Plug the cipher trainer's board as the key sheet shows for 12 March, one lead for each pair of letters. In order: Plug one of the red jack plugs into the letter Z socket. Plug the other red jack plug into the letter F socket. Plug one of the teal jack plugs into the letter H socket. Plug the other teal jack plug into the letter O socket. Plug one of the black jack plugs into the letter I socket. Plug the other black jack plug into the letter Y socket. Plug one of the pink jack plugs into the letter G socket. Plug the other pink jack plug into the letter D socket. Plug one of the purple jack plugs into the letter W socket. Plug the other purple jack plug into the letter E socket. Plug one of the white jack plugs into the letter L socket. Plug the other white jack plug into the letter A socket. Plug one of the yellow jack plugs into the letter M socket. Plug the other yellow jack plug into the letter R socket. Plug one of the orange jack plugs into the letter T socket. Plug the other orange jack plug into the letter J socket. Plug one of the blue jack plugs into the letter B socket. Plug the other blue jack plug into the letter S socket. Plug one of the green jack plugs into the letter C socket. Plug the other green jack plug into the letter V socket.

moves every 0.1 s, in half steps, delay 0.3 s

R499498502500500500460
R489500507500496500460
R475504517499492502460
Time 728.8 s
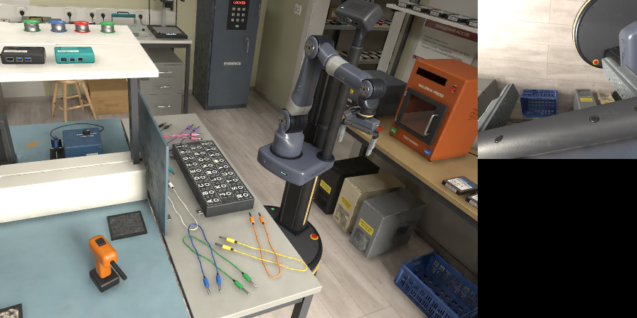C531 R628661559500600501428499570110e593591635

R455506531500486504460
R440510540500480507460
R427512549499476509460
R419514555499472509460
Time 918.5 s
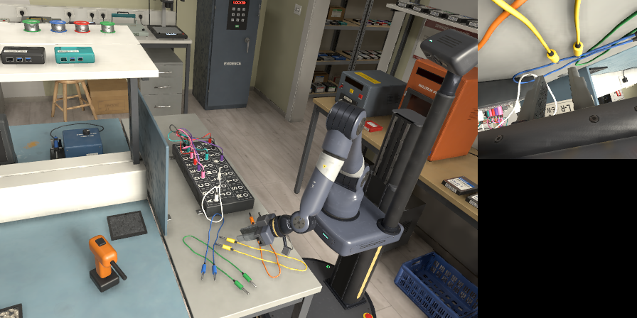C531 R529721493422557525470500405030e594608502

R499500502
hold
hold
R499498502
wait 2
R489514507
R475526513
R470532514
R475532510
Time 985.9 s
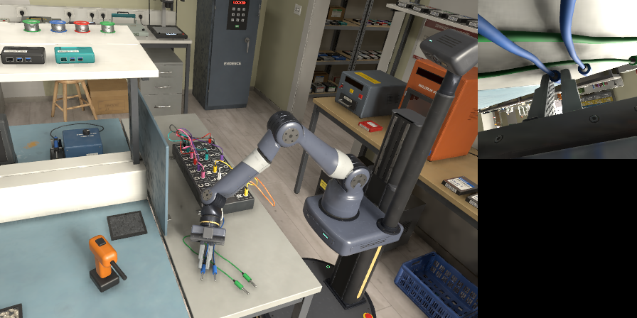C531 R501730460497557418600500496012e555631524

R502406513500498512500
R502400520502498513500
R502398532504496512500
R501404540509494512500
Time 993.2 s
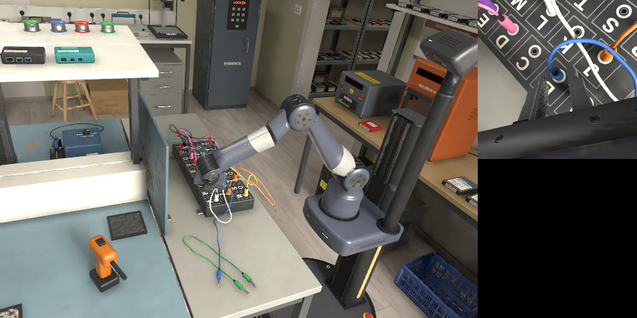C531 R501714545507581558599498489027e564618529

R499418452492498502492
R505436458480494502500
R511456464471492501500
R511472464465490499500
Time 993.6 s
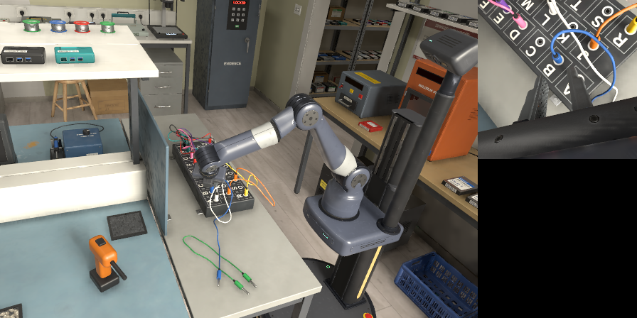C531 R500699536507581558599499490027e568615526

R510484461463490498500
R511490460464490497500
R512492458463488498500
R511492460463488498500
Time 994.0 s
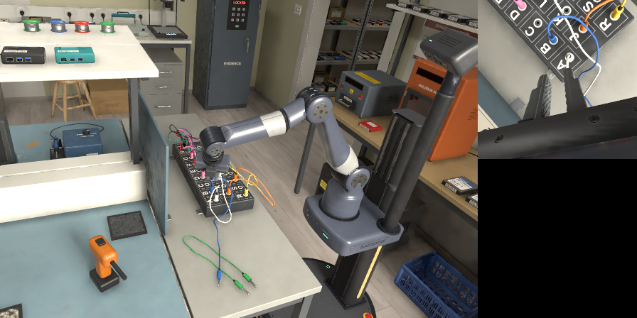C531 R501689526503591542600498496019e575609528

R514494459463490498500
R512496458463490498500
R511496455465490499500
R513494456464490501500
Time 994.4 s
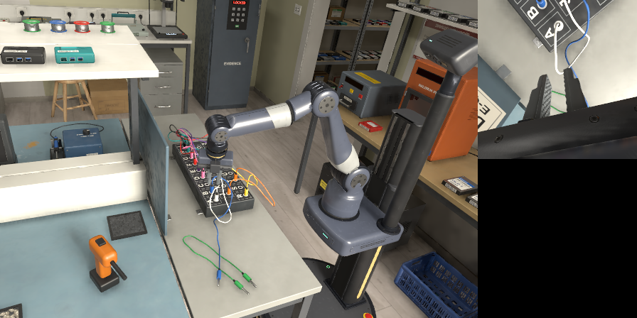C531 R503687517502599516600497505019e579605531

R514496455462492500500
R512496454462492500500
R511496452464494501500
R513496452463496503500
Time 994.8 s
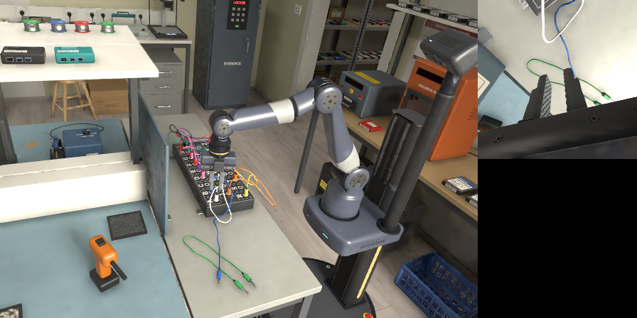C531 R505686507501599490599500512019e582603534

R515498450461496502500
R514498447461496502500
R514500447463500503500
R516502444463502503500
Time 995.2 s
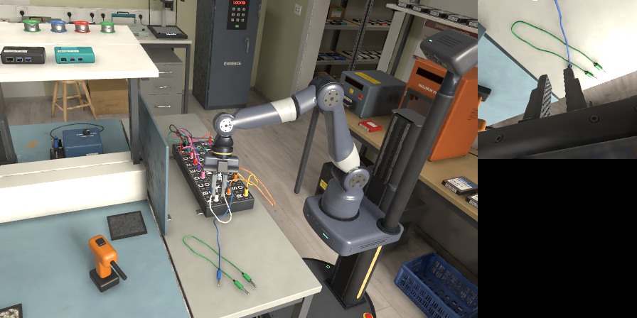C531 R507686497501593463599506516019e584601536

R516508440461504502500
R516520437462506500500
R517538435466508498500
R517558435471510494500
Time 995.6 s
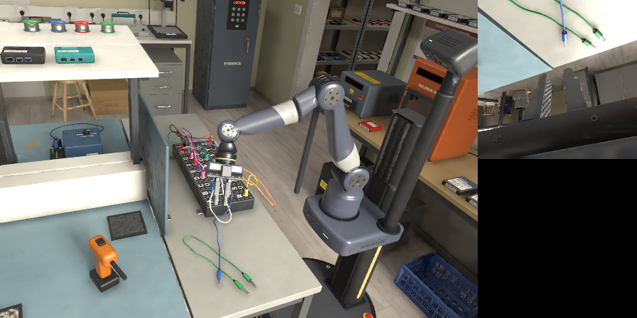C531 R509686486499581441598512515019e584601537

R513576445479512489500
R510590457487510487500
R508594472494506487500
R504584486498504487500
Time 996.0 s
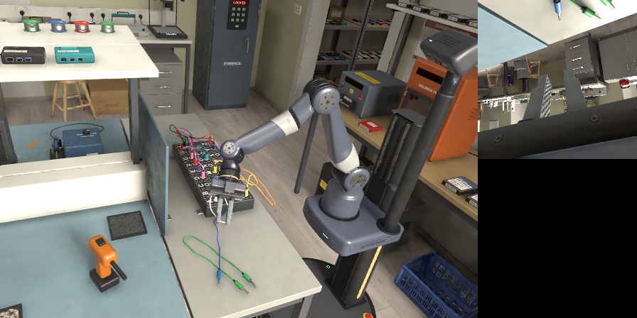C531 R512692472496563422599514506019e579605533

R503570495502502489500
R501550498503502492500
R502530501
R502512501501500498500
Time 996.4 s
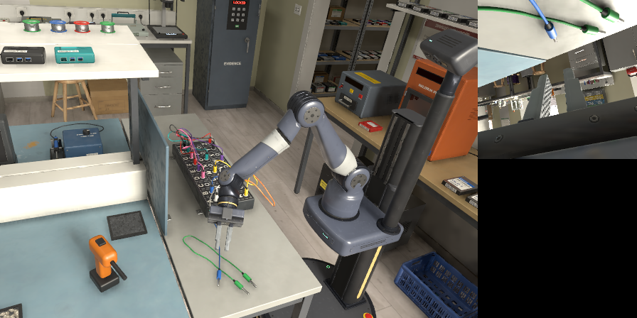C531 R514711464496557418600505499019e568615527

hold
hold
R500512488500498500500
R501528475
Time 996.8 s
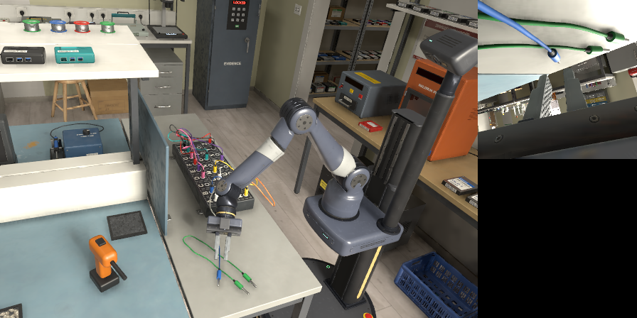C531 R514721463498558418600500498019e564620526

R502534471500498500500
R501532475
R501524484
R503516492
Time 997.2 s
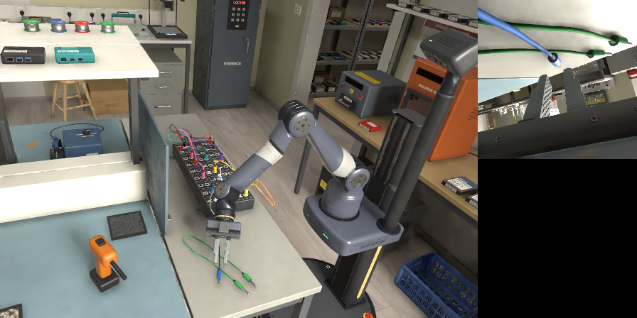C531 R514723461499558418600500499019e562622524

R502508497
hold
hold
R500502500500500500481
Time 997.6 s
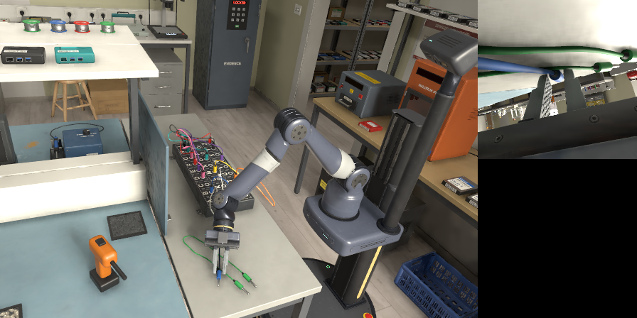C531 R514730456500558418600500500019e560627521

hold
hold
R504502500
hold
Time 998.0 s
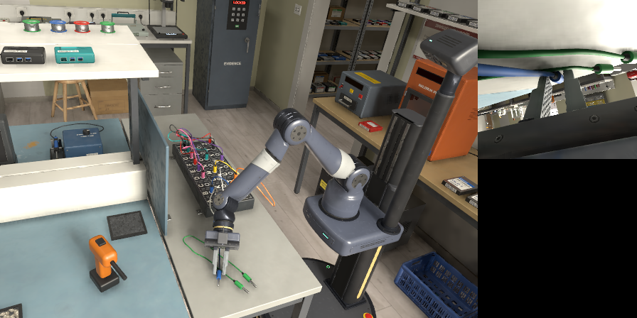C531 R513730456500558418600500500014e559627520

hold
R504484500499498502500
R506462501499498506500
R507436507498498511500
R512420515496498514500
R520410524497494520500
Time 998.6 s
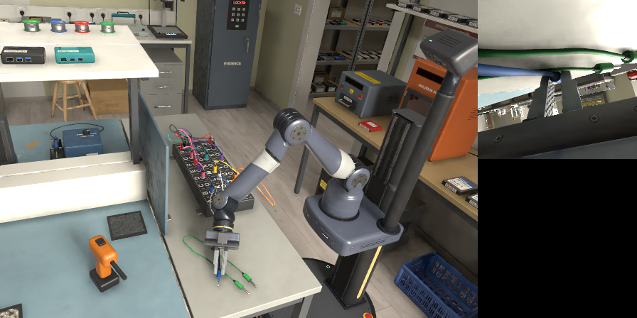C531 R514730456500557418600500500013e560626521

R528406534500492523500
R538410545501490529500
R544418554502488532500
R549432561504486531500
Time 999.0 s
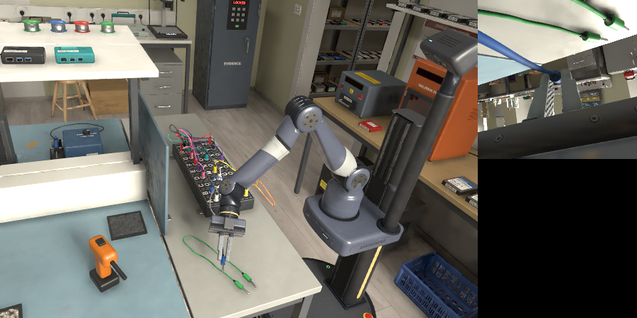C531 R516714458496556417599511502013e569615525

R553442566506486532500
R555454570508486533500
R554464569509486534500
R551472569511486535500
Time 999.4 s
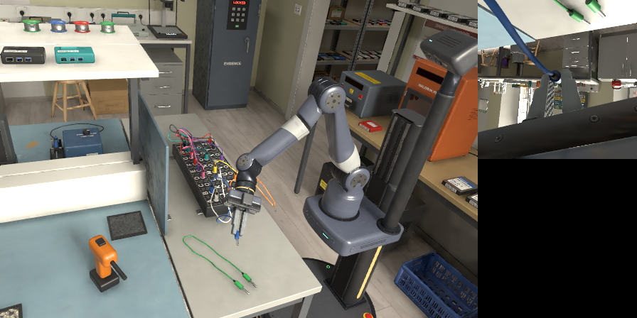C531 R524698467490556418595531509013e586601534

R549478568512488533500
R549482568512488533500
R546486566513488532500
R541490566515490533500
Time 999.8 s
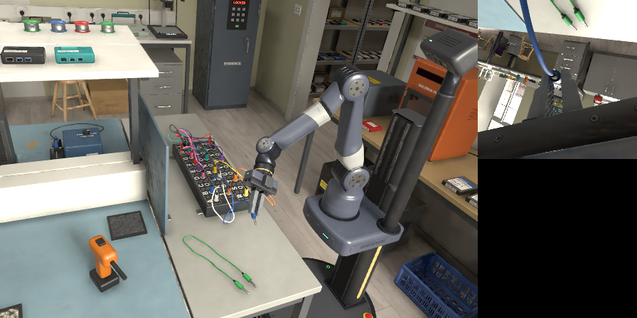C531 R536688482484558420582552521013e605592542

R539494566517490534500
R535496564518492532500
R532498562518492532500
R526500561520492532500
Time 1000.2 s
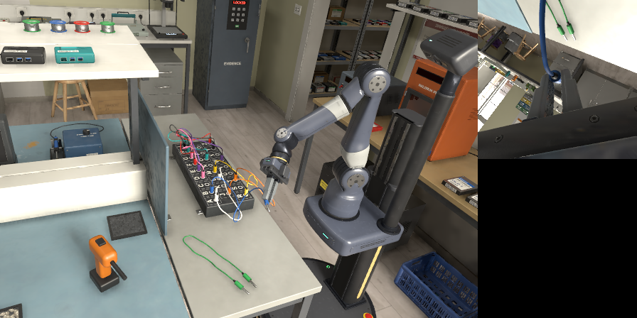C531 R548684498474561425562570535013e623589546

R521502558521494530500
R519502557521494530500
R514502553523492528500
R508502552524492526500
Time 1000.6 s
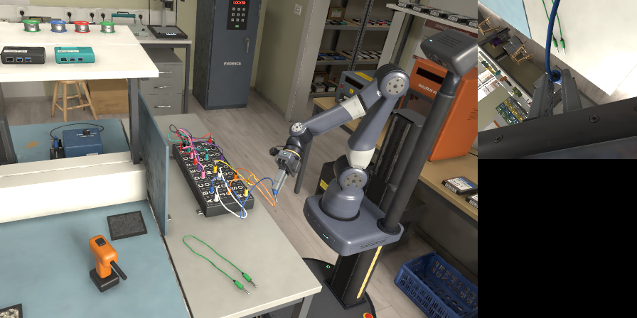C531 R555684511464563431542577549013e638589546

R506502551525492528500
R501500548526490526500
R497502547528488522500
R490502546528486520500
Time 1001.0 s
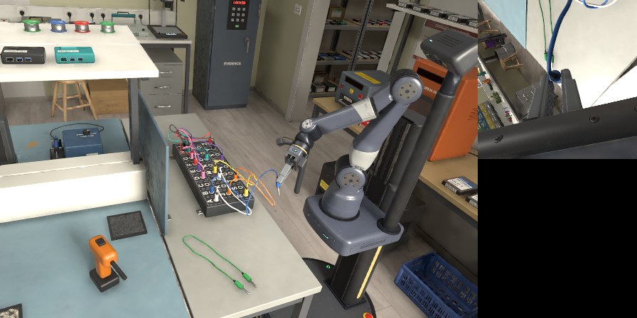C531 R559684523453565440522574564013e648591542

R489502545528484520500
R485502540526482519500
R480502539525480516500
R477504537527478514500
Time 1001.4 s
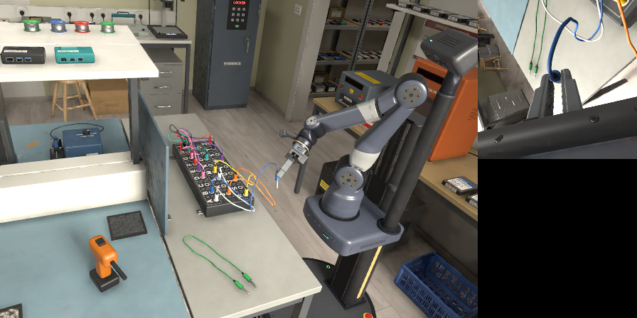C531 R559684533447568449503562579013e651592538

R473504535525476513500
R472504534525474513500
R469506530523474512500
R469508528523472512500
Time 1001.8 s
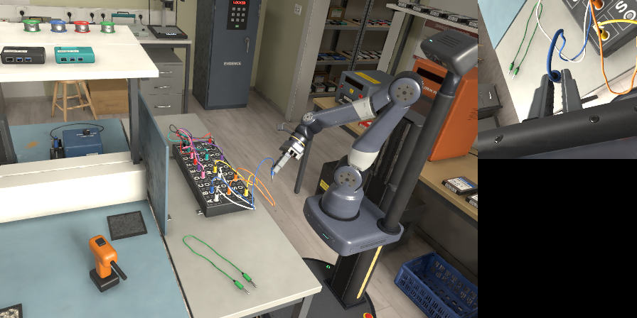C531 R555685542446571454484544588013e646591538

R466508528521472511500
R464510527520472510500
R464512524520472510500
R462516523520470510500
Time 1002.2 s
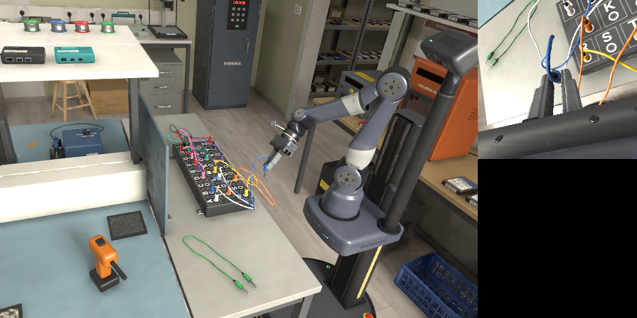C531 R549686549448574456462526589013e636589543

R460520522520470510500
R457526523519468507500
R458534521517468506500
R464546520512472503500
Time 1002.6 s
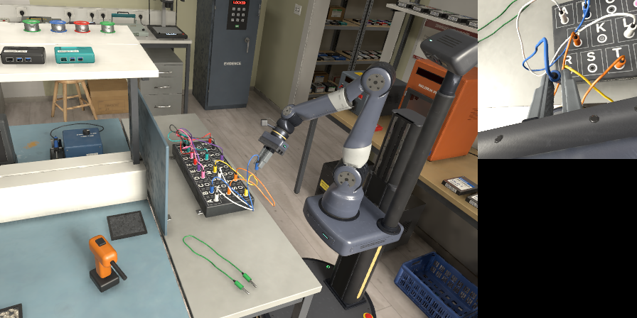C531 R541689554453577457441509580013e625589549

R471554517507476500500
R482550510503486495500
R492538505500494493500
R499520502
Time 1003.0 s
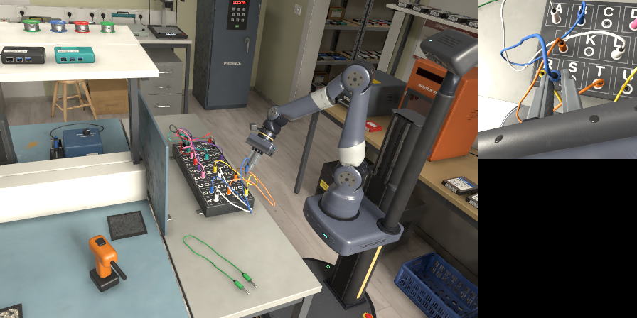C531 R532697559460580456424498565013e610591556

R500506500
hold
hold
hold
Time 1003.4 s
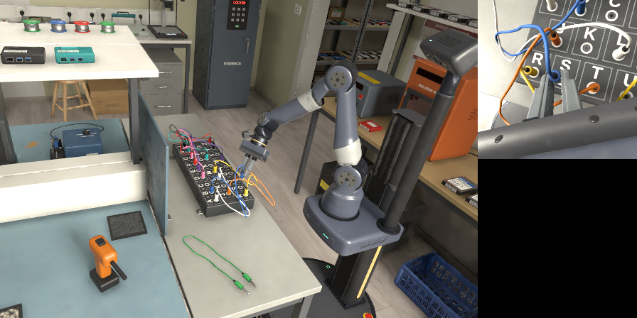C531 R530705561466582454419500559013e600595561

hold
R500500500
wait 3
R501504498497500501500
R499510497
R498510499
R500510500
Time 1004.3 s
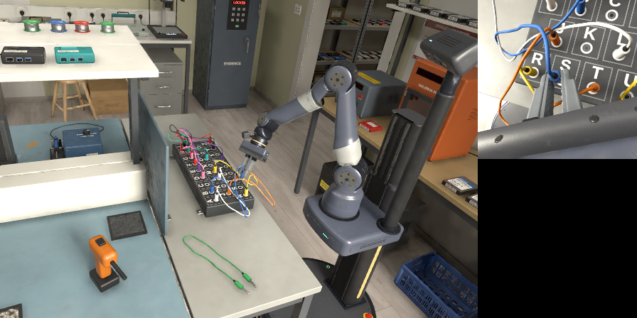C531 R530705560466582454420500559013e600595561

R500512500
R501514498
R501514498
R500514500
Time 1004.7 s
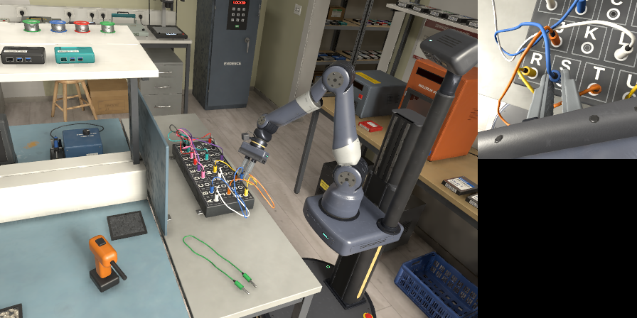C531 R530708560466581453419500559013e599595562

R500510500
hold
hold
hold
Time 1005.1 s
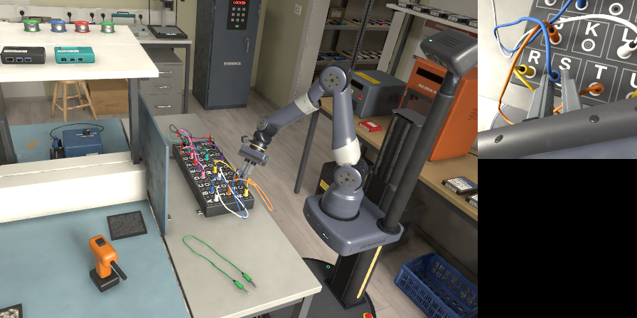C531 R530711560466581453419500559013e596596563

hold
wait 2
R500510500
R500520500
R500524500
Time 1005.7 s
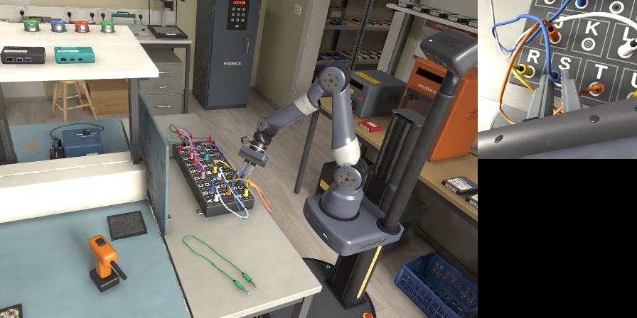C531 R530711560466581453420500559013e596597563

R500524500
R500526500
R500530500
R500524500
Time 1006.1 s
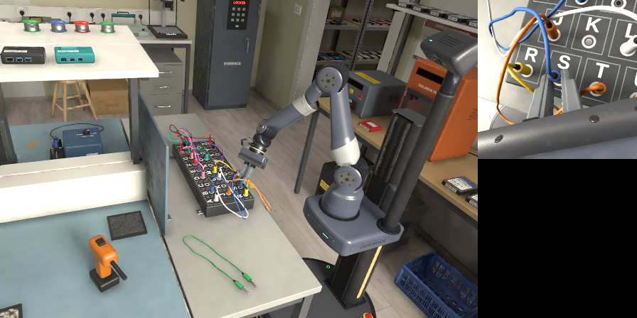C531 R530714560465581452419501559013e594598565

R500520500
hold
R500516500
R500510500
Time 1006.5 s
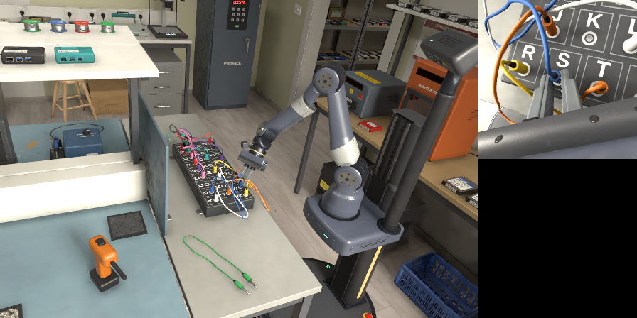C531 R530716560465580452419500559013e592599566

R500502500
R500498500
R500494500
hold
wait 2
